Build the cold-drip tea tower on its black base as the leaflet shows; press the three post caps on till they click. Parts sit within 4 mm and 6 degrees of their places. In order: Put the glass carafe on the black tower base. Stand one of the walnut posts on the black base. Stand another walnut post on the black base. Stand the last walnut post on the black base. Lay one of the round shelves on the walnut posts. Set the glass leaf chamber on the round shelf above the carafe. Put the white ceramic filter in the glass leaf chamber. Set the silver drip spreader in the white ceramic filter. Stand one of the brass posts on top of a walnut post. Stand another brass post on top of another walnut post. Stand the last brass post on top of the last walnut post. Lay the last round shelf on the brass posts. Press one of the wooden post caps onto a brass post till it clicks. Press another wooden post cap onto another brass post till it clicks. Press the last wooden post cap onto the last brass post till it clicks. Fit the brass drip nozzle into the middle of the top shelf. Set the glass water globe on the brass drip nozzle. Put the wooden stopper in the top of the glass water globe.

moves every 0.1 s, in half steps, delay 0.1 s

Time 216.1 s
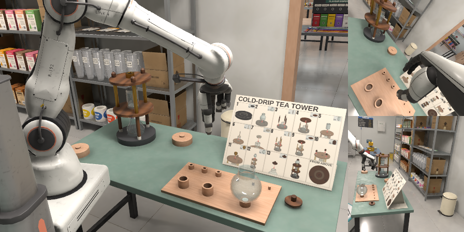C524 R527621503500600501509499600071t521520677i534612678m509613678r486558593l470556584e438511456

R564538417
R564538417
R561538422
R558536427
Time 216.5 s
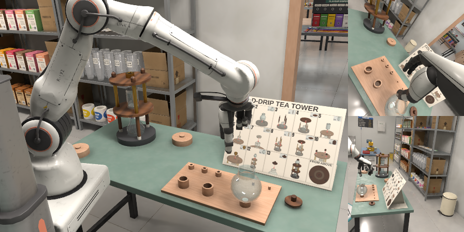C524 R541630485500600501509499600071t521520677i534612678m509613678r486558593l470556584e452518451

R549534438
R534528457
R518518476498500499500
R505508491
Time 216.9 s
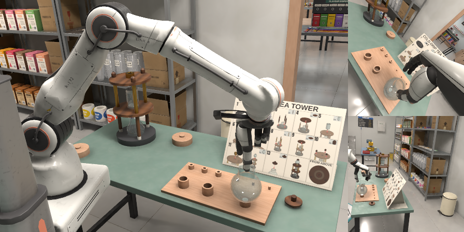C524 R552637472500600501509499600071t521520677i534612678m509613678r486558593l470556584e463526446

hold
hold
R499496502498500499500
hold
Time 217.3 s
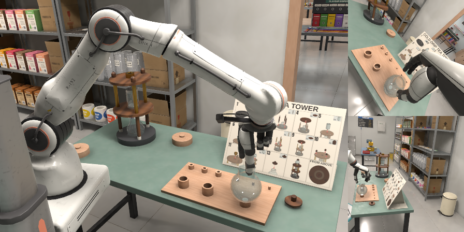C524 R553639471500600501509499600071t521520677i534612678m509613678r486558593l470556584e464527445

hold
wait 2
R496500502
hold
hold
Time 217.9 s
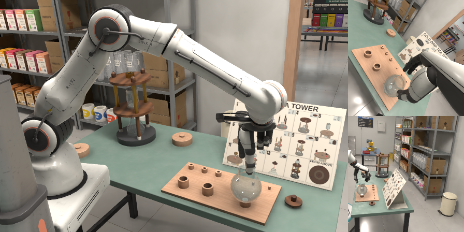C524 R553638471500600500509500600071t521520677i534612678m509613678r486558593l470556584e464527446

hold
R499516502t500507500i500495500m500496500
R498536503t500508500m500495500
R498544503i500494500m500495500
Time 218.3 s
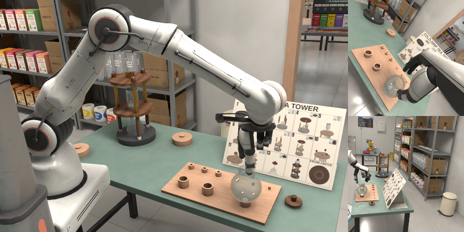C524 R553640471500600500509500600069t521522677i534611678m509612678r486558593l470556584e465527446

R499536502t500504500i500494500m500495500
R497520501t500503500i500494500m500495500
Rt500503500i500494500m500495500
Rt500498500i500494500m500495500
